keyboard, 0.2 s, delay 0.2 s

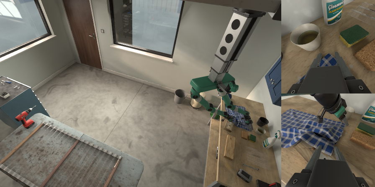R 1333 1632 1136, 77 64 -2, -2 -1 -100, 44. L 1549 1667 1037, 36 71 -61, -86 0 -51, 46. Base. Camera 2569, 2 70 71, 100 -3 0

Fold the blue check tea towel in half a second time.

L> f1
